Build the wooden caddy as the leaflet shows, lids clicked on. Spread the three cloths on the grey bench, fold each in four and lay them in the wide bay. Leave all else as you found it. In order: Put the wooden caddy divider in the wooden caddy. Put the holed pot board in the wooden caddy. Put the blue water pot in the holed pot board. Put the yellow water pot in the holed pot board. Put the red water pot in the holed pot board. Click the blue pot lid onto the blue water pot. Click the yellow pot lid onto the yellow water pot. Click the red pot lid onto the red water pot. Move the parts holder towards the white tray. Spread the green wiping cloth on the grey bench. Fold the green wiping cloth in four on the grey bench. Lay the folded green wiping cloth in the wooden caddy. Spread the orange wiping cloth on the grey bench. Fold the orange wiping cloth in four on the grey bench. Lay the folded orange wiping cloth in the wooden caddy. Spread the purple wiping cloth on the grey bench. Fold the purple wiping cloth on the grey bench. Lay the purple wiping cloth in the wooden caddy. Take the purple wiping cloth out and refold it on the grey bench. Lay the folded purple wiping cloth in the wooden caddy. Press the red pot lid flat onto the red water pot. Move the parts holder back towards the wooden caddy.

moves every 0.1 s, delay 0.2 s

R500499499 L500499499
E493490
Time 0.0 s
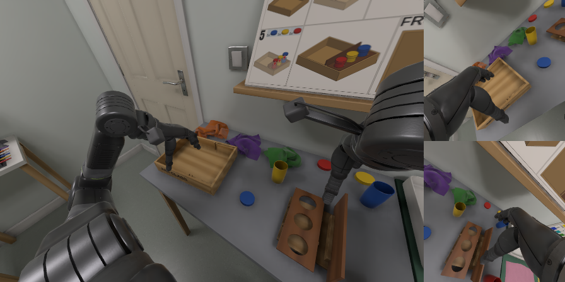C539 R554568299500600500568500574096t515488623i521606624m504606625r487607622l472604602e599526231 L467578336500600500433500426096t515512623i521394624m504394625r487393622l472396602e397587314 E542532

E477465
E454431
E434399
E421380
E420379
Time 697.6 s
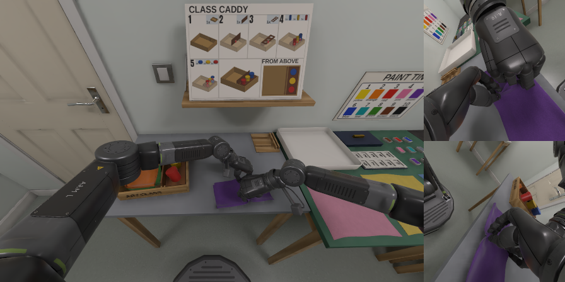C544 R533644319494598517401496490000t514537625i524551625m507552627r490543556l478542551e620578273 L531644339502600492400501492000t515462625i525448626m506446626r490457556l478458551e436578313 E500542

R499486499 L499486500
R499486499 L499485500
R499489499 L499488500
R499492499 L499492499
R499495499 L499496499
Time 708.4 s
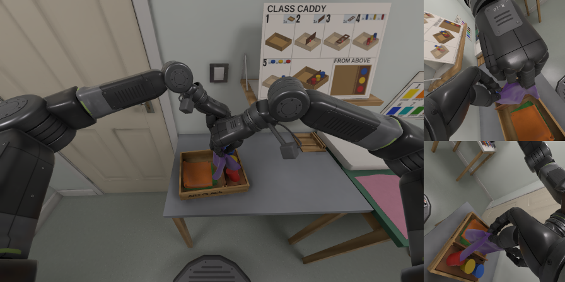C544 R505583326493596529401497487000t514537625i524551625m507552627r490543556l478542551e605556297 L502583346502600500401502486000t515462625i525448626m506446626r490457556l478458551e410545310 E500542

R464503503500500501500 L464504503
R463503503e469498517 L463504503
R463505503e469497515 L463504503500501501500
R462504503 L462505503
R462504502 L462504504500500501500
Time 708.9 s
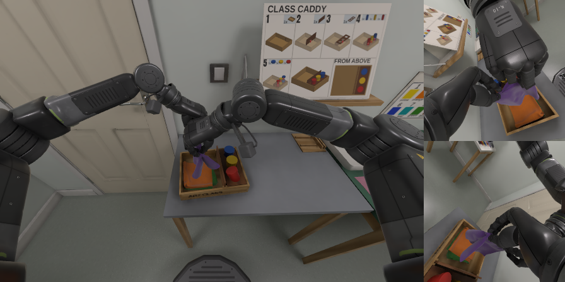C544 R486585328493596528401496487000t514537625i524551625m507552627r490543556l478542551e589555307 L483585348502600500401502486000t515462625i525448626m506446626r490457556l478458551e397548303 E500542

R462505503500500501500 L462505503e481503485
R462505503 L463504503e483502486
R463505503 L463505504500500501500e485503487
R464504503501500501500 L464505503e485504485
R465505503 L464505503
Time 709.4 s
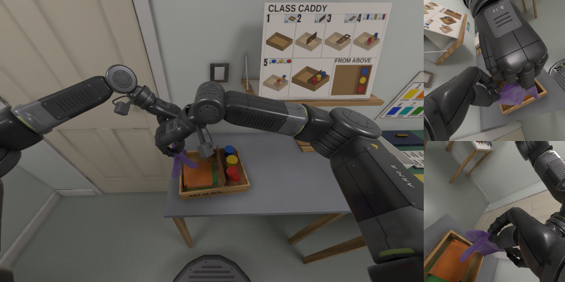C545 R466588331492596528401496487000t514537625i524551625m507552627r490543556l478542551e571555313 L464587350501600500401501487000t515462625i525448626m506446626r490457556l478458551e387551295 E500542

R469511502 L468511503
R472518502500500501500 L472519503
R475521503 L475521503
R476522503 L476521503
R478521502e477505499 L477520502
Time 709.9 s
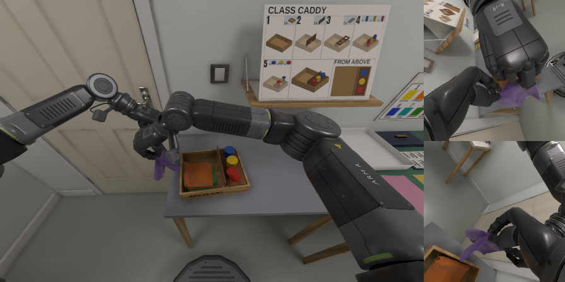C544 R449595333492596528401495487000t514537625i524551625m507552627r490543556l478542551e555558316 L447595353501600500401501487000t515462625i525448626m506446626r490457556l478458551e381555289 E500542

R480520501e480503498 L479521502e495506494
R489522501e488508498 L488522502
R498524501e496513498 L497523501
R503525501 L503525501500500501500
R503522501 L503522501
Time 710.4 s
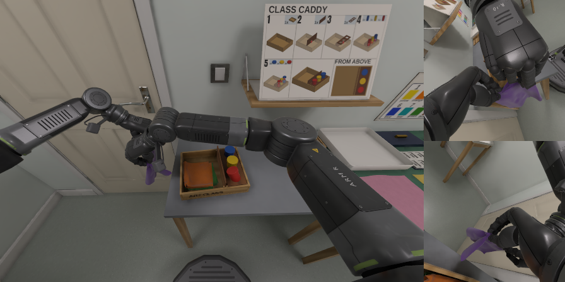C544 R440606335492596528401495487000t514537625i524551625m507552627r490543556l478542551e545561315 L437606354501600500401501487000t515462625i525448626m506446626r490457556l478458551e379559285 E500542

R502520501 L502520501
R502517500 L501517500
R501510499 L501509500
hold
L502499499
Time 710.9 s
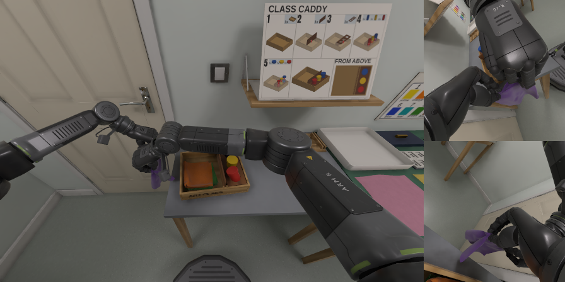C544 R440617335491596528401495487000t514537625i524551625m507552627r490543556l478542551e544568314 L437617355500600500401500487000t515462625i525448626m506446626r490457556l478458551e379563286 E500542

hold
hold
hold
hold
hold
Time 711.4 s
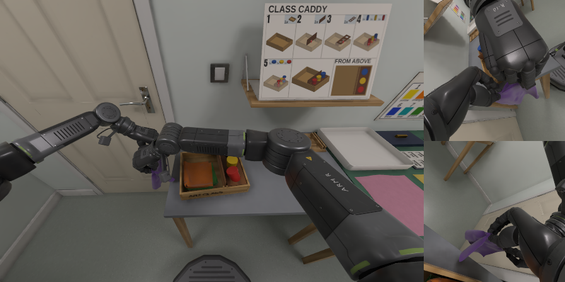C544 R440618335491596528401495487000t514537625i524551625m507552627r490543556l478542551e544569314 L437618355500600500401500487000t515462625i525448626m506446626r490457556l478458551e380564286 E500542

hold
hold
hold
R503498499 L502498500
hold
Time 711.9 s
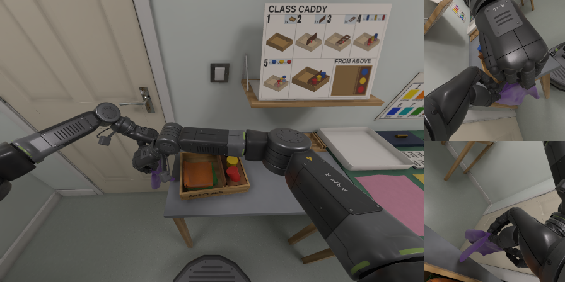C544 R440618335491596528401495487000t514537625i524551625m507552627r490543556l478542551e544569314 L437618355500600500401500487000t515462625i525448626m506446626r490457556l478458551e380564286 E500542

hold
hold
hold
hold
hold
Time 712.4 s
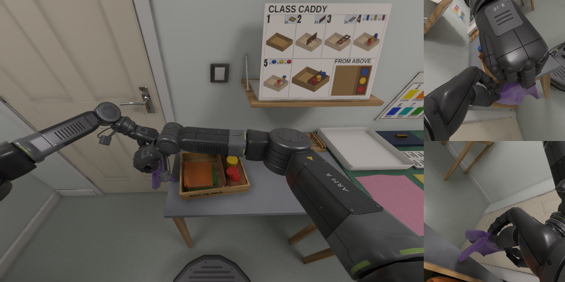C544 R440618335491596528401495487000t514537625i524551625m507552627r490543556l478542551e545569314 L438618355500600500401500487000t515462625i525448626m506446626r490457556l478458551e380564286 E500542

hold
hold
hold
hold
hold
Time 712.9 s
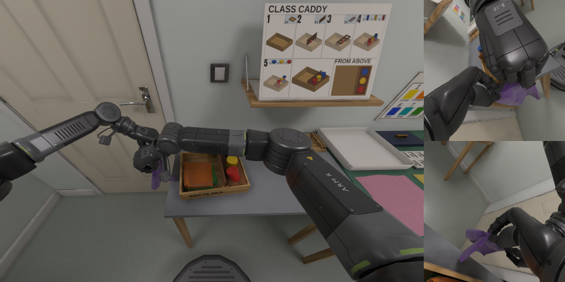C544 R440618335491596528401495487000t514537625i524551625m507552627r490543556l478542551e545569314 L438618355500600500401500487000t515462625i525448626m506446626r490457556l478458551e380564286 E500542

R502499499 L502499499
R505499500 L506500499
R510500500 L510500500500500499500
R514501501500500499500 L514501501
R516501501 L516501501
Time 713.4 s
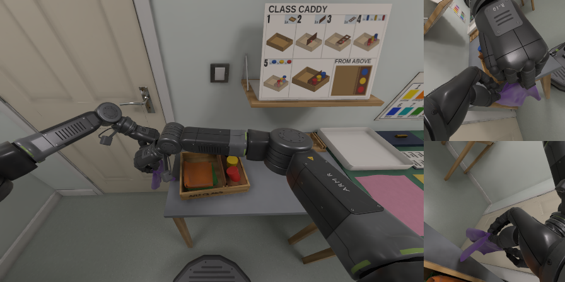C544 R441618336491596528401495487000t514537625i524551625m507552627r490543556l478542551e546569314 L439618355500600500401500487000t515462625i525448626m506446626r490457556l478458551e380564287 E500542

R517501501501500498500 L517501501501500499500
R518502501 L518502501
R519502501500500498500 L520502501
R521503502e516497501 L521502501500500499500e509500509
R522502502500500498500 L521502502
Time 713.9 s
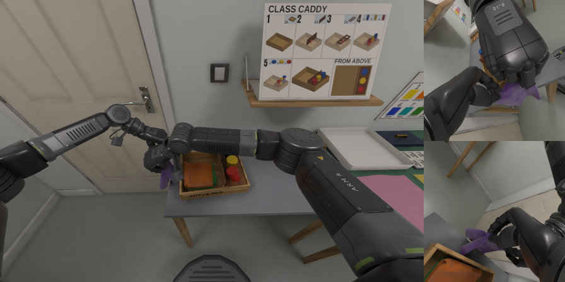C544 R450619337494595529401497487000t514537625i524551625m507552627r490543556l478542551e552569314 L447619356502600500401502486000t515462625i525448626m506446626r490457556l478458551e383565289 E500542

R522502502 L522502502501500499500
R522502502500500498500 L523502502501500498500
R522503502500500497500 L522502502
R521503502501500497500 L521503502500500498500
R521503502501500497500 L521503502
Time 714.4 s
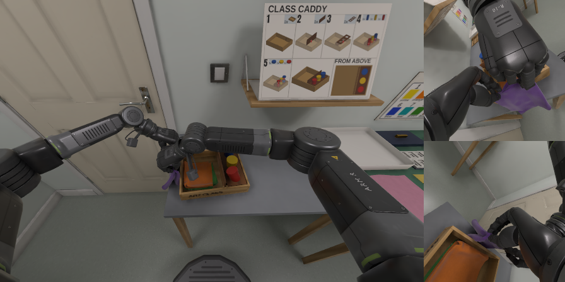C544 R460621338497596529401501487000t514537625i524551625m507552627r490543556l478542551e561568314 L458621357504600501401504487000t515462625i525448626m506446626r490457556l478458551e387566294 E500542

R520503502500500497500 L520503502501500498500
R519502501500500497500 L519502502
R518502501500500497500 L517502501501500498500e509499508
R516501501 L516501501e509500507
R514501501501500498500 L514501501
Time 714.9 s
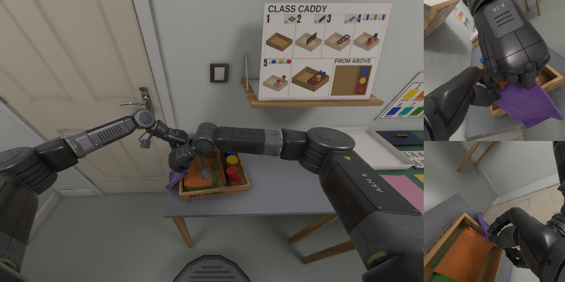C544 R470623339502596530401506487000t514537625i524551625m507552627r490543556l478542551e568568313 L468623359507600501401507487000t515462625i525448626m506446626r490457556l478458551e392569298 E500542

R511501500 L512501500500500499500
R508501500500500499500 L508500500
hold
hold
hold
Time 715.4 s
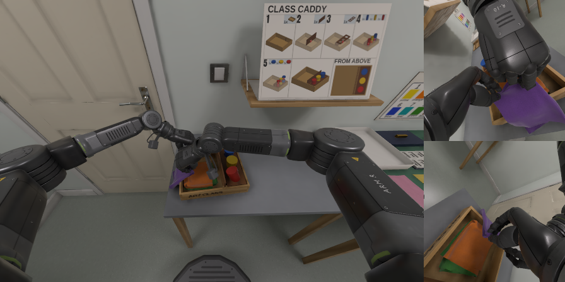C544 R476624340504595530401508487000t514537625i524551625m507552627r490543556l478542551e572568312 L473624359509600501401509487000t515462625i525448626m506446626r490457556l478458551e395570300 E500542

hold
R503500499501500499500 L503500499
R506502500501500498500 L506502500500500499500
R510504500501500498500 L510504500
R511504500500500497500 L511505500501500499500
R512505500500500497500 L512505500501500498500
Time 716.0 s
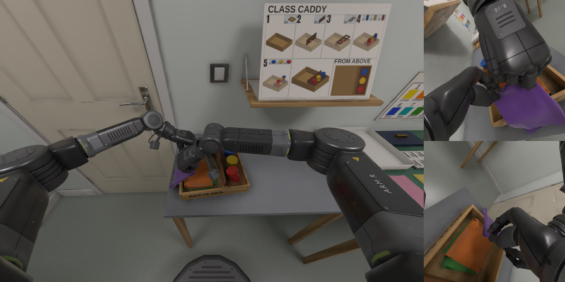C544 R477625340506595531401510487000t514537625i524551625m507552627r490543556l478542551e572568312 L475625360510600501401510487000t515462625i525448626m506446626r490457556l478458551e396570300 E500542

R512505501501500497500 L512505501
R513506501501500497500 L513505501500500498500
R513506500500500496500 L513506501500500498500
R512506500500500496500 L512506501
R511505500501500497500e504496500 L512505501501500499500
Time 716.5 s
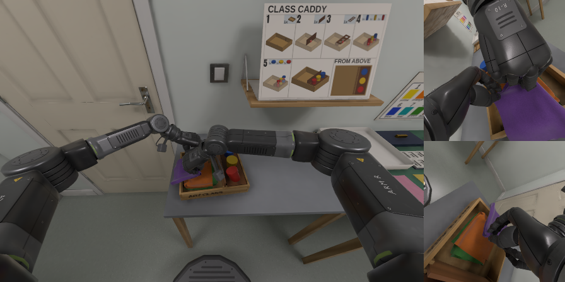C544 R483628341510594531402515487000t514537625i524551625m507552627r490543556l478542551e575568311 L480628360513599502402513487000t515462625i525448626m506446626r490457556l478458551e400573302 E500542

R510503500501500498500 L509504500501500499500
R508502500500500498500 L508503500501500498500
hold
R502500499
hold
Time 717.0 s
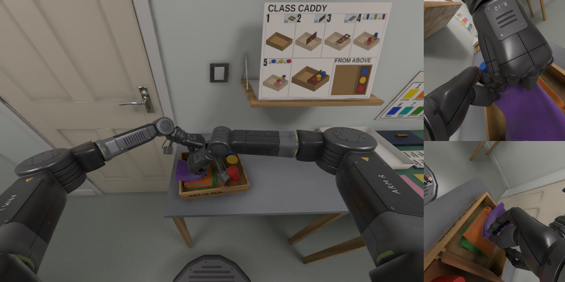C544 R488631342516594532403521487000t514537625i524551625m507552627r490543556l478542551e577566311 L486631361516599502402516487000t515462625i525448626m506446626r490457556l478458551e403576303 E500542

hold
hold
hold
R500499499
L500499499
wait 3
R503500499501500499500 L503501500e503498502
R506502499501500498500 L506502500500500499500
R508503500500500497500 L509503500
R510504500500500497500 L509504500500500498500
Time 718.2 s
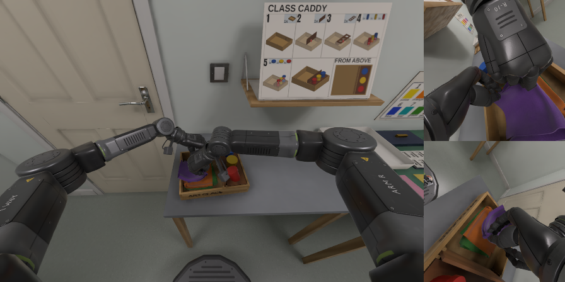C544 R489631342516593532403521487000t514537625i524551625m507552627r490543556l478542551e577567311 L486631361516599502402516487000t515462625i525448626m506446626r490457556l478458551e403576303 E500542

R511504501501500496500 L510504501500500498500
R511505500501500496500 L511504501500499498500
R510506500501500496500 L511505500500500498500
R509507500501500496500 L510507500500500498500
R507507500501500495500 L508508500501500498500
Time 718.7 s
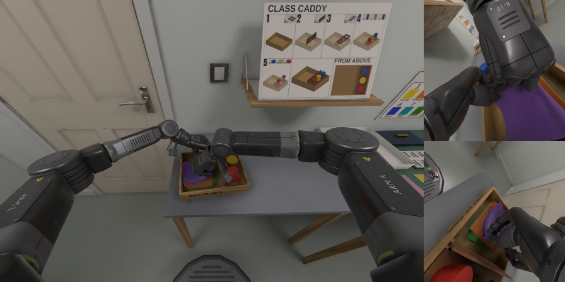C544 R493633342521592533405527487000t514537625i524551625m507552627r490543556l478542551e578566310 L490633362519598502403519487000t515462625i525448626m506446626r490457556l478458551e407578304 E500542

R506508500501500495500 L506508500
R504508500501500496500 L504508500
R503506499500500497500 L504506500500500499500
R502503499
L501500499
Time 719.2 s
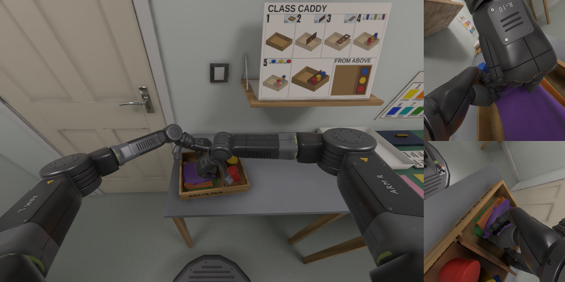C544 R497638343529589534407535487000t514537625i524551625m507552627r490543556l478542551e577567311 L495638362521598503403521487000t515462625i525448626m506446626r490457556l478458551e410582304 E500542

hold
hold
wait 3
R498494498 L497495499501500499500
R495489498 L494490499501500497500
R492485498500500501500 L492486498501500496500
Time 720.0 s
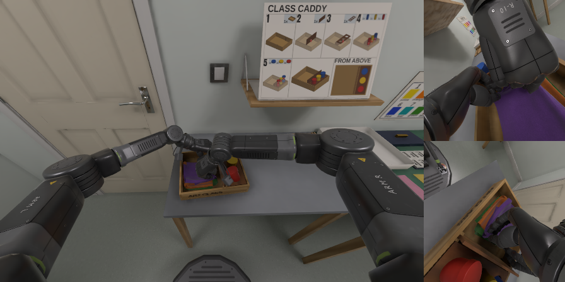C544 R498639343530589534408536487000t514537625i524551625m507552627r490543556l478542551e577567311 L495639362522597503403522487000t515462625i525448626m506446626r490457556l478458551e410583304 E500542

R491484497 L491484497501500495500
R491482497 L490482498501500495500e487497494
R491481497500500501500 L490481498501501494500e488496494
R490479498500500500500 L489479498501501495500
R490478498 L489478498500500496500
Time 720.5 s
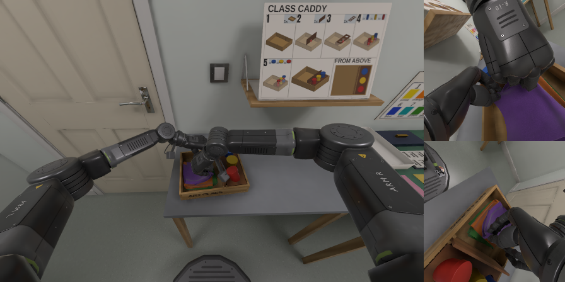C544 R494632342529589534407535487000t514537625i524551625m507552627r490543556l478542551e575564312 L491632362530595504406530487000t515462625i525448626m506446626r490457556l478458551e405582302 E500542

R490476497501500498500 L490477498500500496500
R490476497501500498500 L491476498500500497500
R490475497501500497500e486482504 L490476498501500497500
R491476497500500497500 L490475498501500497500
R491475497500500497500 L491476498
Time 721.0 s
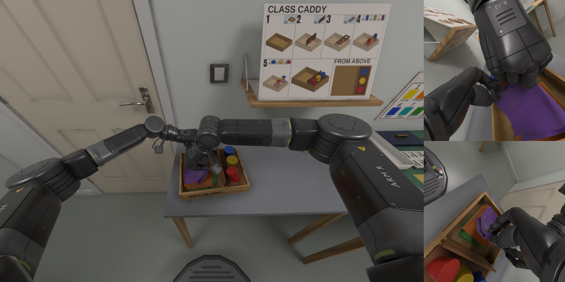C544 R489622342531589534408537487000t514537625i524551625m507552627r490543556l478542551e570559313 L486622361536593505408537488000t515462625i525448626m506446626r490457556l478458551e399580299 E500542

R492475498500501498500 L493475498500500498500
R499476499500500498500 L499476499500500498500e496490501
R506477500500500498500 L506477500500500498500e500489504
R510478500 L510477500
R510478500501500499500 L511478500500500499500
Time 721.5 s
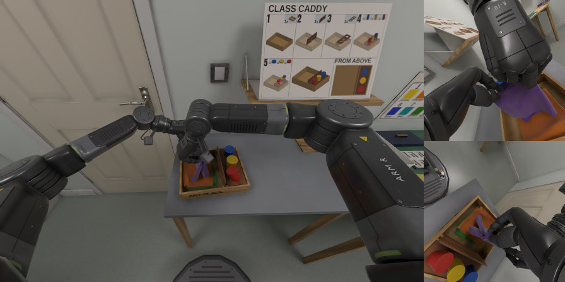C544 R485609341535587534410541488000t514537625i524551625m507552627r490543556l478542551e565550315 L482609361540591505410541488000t515462625i525448626m506446626r490457556l478458551e394576297 E500542

R509480500 L509481500501500499500
R507482499500500499500 L507483500
R506484499 L506484500500500499500
R506487500500500499500 L506486500500500499500
R504492500 L504492500
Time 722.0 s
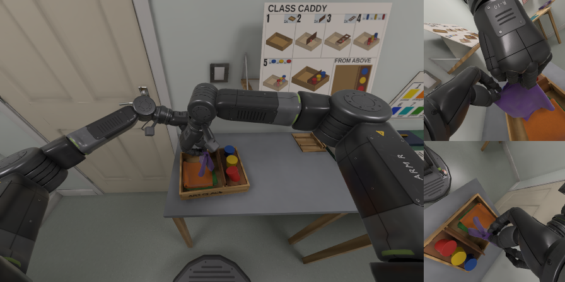C544 R489598341537586535411543488000t514537625i524551625m507552627r490543556l478542551e568545314 L487598361542590506410543488000t515461625i525448626m506446626r490457556l478458551e395571299 E500542

hold
hold
R501499498
hold
hold
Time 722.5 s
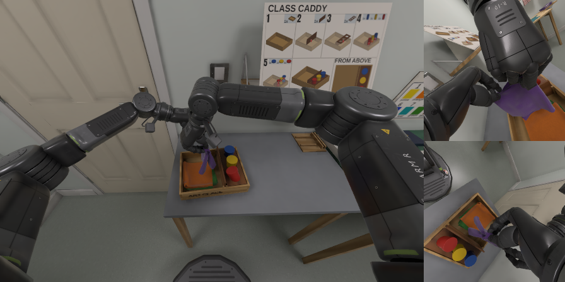C544 R490596342537586535411544488000t514537625i524551625m507552627r490543556l478542551e568543313 L488596361543590506411543488000t515461625i525448626m506446626r490457556l478458551e396570300 E500542

hold
hold
hold
hold
hold
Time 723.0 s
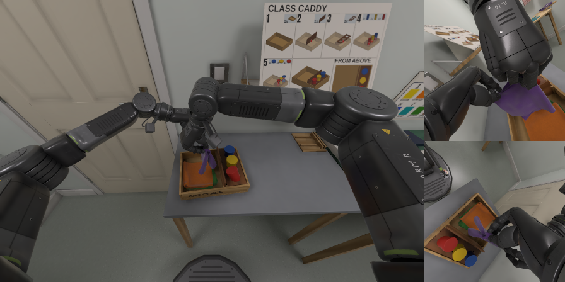C544 R490596342537586535411544488000t514537625i524551625m507552627r490543556l478542551e569543313 L488596361543590506411543488000t515461625i525448626m506446626r490457556l478458551e396570300 E500542

hold
R506499500 L506499500
R511499500 L511499500
R514499501e512497497 L515499501
R516499501 L516498501
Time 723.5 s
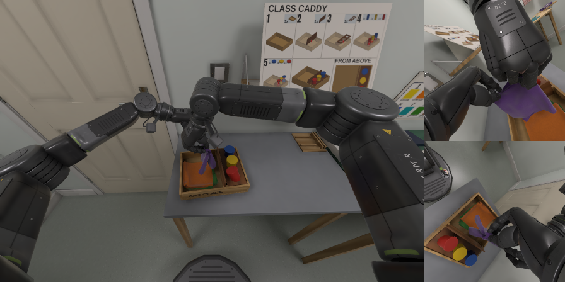C544 R492596342537586535411544488000t514537625i524551625m507552627r490543556l478542551e569543313 L489596362543590506411543488000t515461625i525448626m506446626r490457556l478458551e397570300 E500542

R517499501 L517498501
R518500501 L518499501
R519499502500501499500 L519499502500500499500
R521500502 L520500502e513498508
R520502501 L520502501
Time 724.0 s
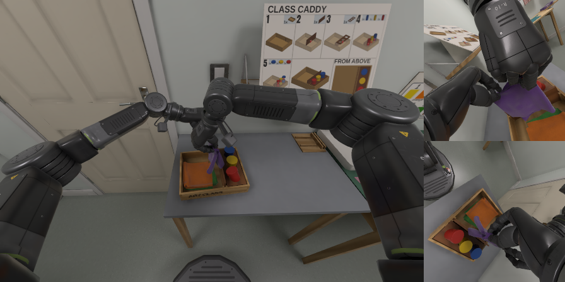C544 R500596343537586535411544488000t514537625i524551625m507552627r490543556l478542551e576543312 L497596363543590506411543488000t515461625i525448626m506446626r490457556l478458551e401571304 E500542

R518505501 L518504501501500500500
R512512500 L512512501
R506519500 L505519500
R498521499 L497521499
R491519498 L491519498
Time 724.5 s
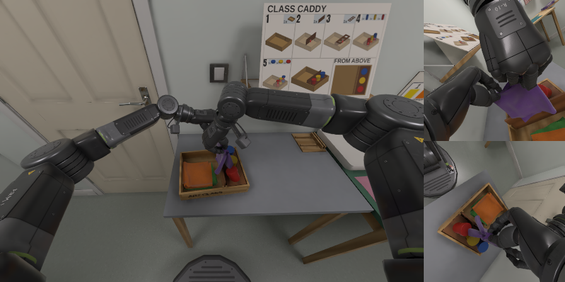C544 R508600344538586534411544488000t514537625i524551625m507552627r490543556l478542551e583545309 L505600364544590506411544488000t515461625i525448626m506446626r490457556l478458551e407571307 E500542

R487517497 L487518497
R484516496 L485516497
R481513496500500501500e485505505 L482513496
R480510496 L479510496500500501500
R480508496500500501500 L479507496
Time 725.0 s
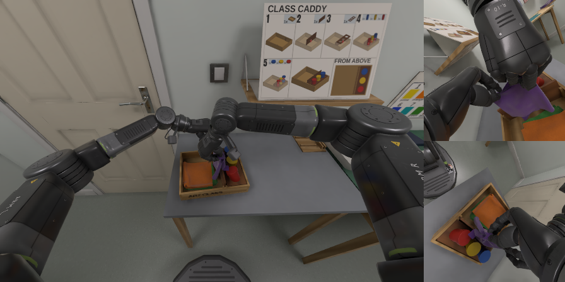C544 R504609344538586534411545488000t514537625i524551625m507552627r490543556l478542551e580551311 L501609363544590506411544488000t515461625i525448626m506446626r490457556l478458551e406578304 E500542

R480508496500500502500 L480508496500500501500e489500494
R481509496 L482509497500500502500
R483509497500500502500 L483509497500500502500
R485509497 L485509497
R486509497500500502500 L486509497500500502500
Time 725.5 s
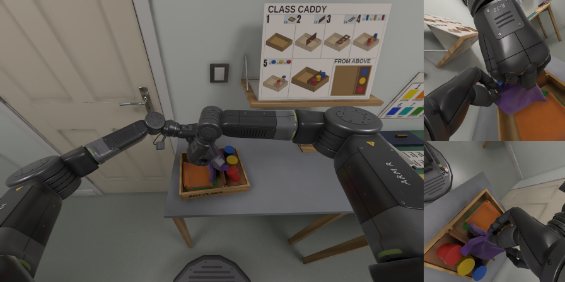C544 R492615342537587534410542488000t514537625i524551625m507552627r490543556l478542551e571554313 L490615362542591506410542488000t515461625i525448626m506446626r490457556l478458551e399579300 E500542

R487509496 L487509497
R489508497 L488508497
R490507497500499501500 L490507498499500501500
R491505498 L492505498
R495503498500500501500 L495503499500500501500
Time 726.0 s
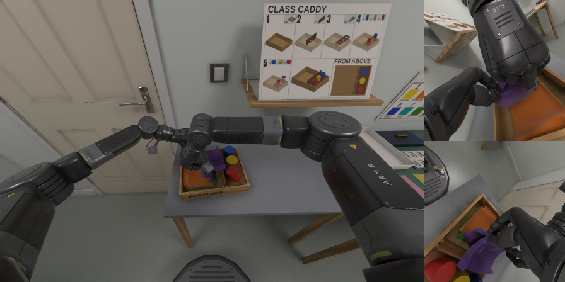C544 R485621341535587534409541488000t514537625i524551625m507552627r490543556l478542551e565558315 L482620361540591506409541488000t515461625i525448626m506446626r490457556l478458551e396581296 E500542

hold
L501499499
hold
hold
hold
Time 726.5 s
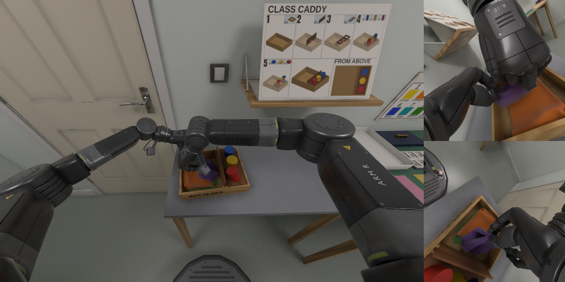C544 R483622341534588534409540488000t514537625i524551625m507552627r490543556l478542551e563559315 L480622361539592506409540488000t515461625i525448626m506446626r490457556l478458551e395581295 E500542

hold
R501498499 L500498499
R499495499 L499495499
R497492498 L497492499
R495490498 L496490498
R495488497501500501500 L495489498
R494487497e495491501 L494488498500501501500
R493487498500499501500 L493488498
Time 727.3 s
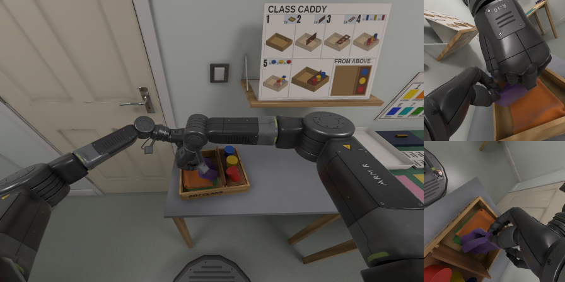C544 R482620341534588534409540488000t514537625i524551625m507552627r490543556l478542551e562558315 L479620360539592506409540488000t515461625i525448626m506446626r490457556l478458551e393580295 E500542

R491492498 L491491498500500501500
R490496498500500501500 L490496498500500501500
R491499497500500501500 L491499498
R492499497500500501500 L492500498499500501500e496495498
R496499498500500501500
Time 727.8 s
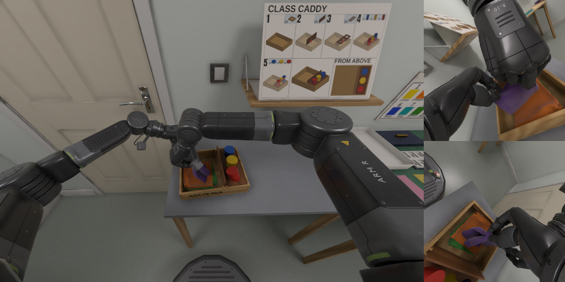C544 R477615340532588534409538488000t514537625i524551625m507552627r490543556l478542551e559555315 L474615360538592505408538488000t515462625i525448626m506446626r490457556l478458551e391578294 E500542

L499499499
hold
hold
hold
hold
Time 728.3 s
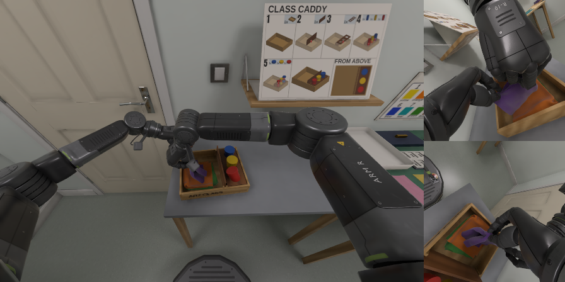C544 R475616340531589534408537487000t514537625i524551625m507552627r490543556l478542551e557556315 L472616359537593504408537488000t515462625i525448626m506446626r490457556l478458551e390577293 E500542

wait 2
L502498499
R505495499 L505494500501500500500
R508490500500500499500 L508489500501500499500
R511485500500500498500 L511485500501500498500
R513483500501500497500 L514482500501500498500
R515481501501501497500 L515481501501500497500
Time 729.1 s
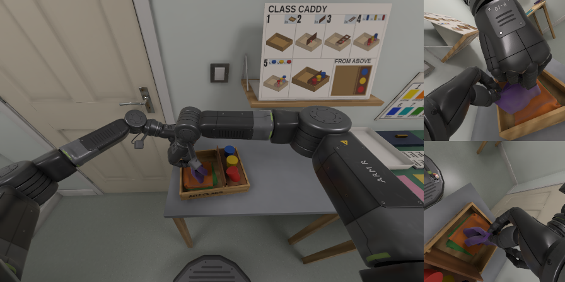C544 R476614340532589534408538487000t514537625i524551625m507552627r490543556l478542551e558555315 L473614360538592505408538488000t515462625i525448626m506446626r490457556l478458551e390576293 E500542

R517480501500501497500 L517480501501500497500
R520483502500500497500 L520483502500500497500
R523485502500500497500 L524484502500500498500
R525486502500500497500 L525486502501500498500
R526485502e519489496 L526485502501500498500e512494511
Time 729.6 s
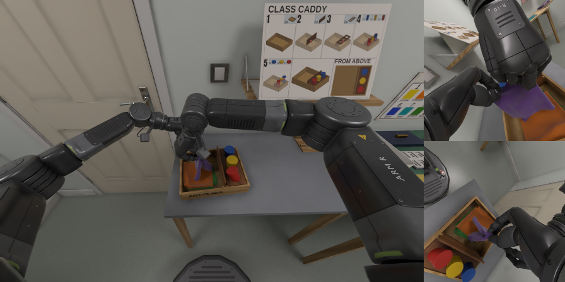C544 R484605341536586535410543488000t514537625i524551625m507552627r490543556l478542551e563549315 L482605361542590506410543488000t515461625i525448626m506446626r490457556l478458551e393575297 E500542

R526485502501500498500 L525485503501499497500
R526486502501500497500 L525486503
R525492502500500497500 L525493502500500498500
R525499502 L525499502501500498500
R523503502500500498500 L523503502501500498500
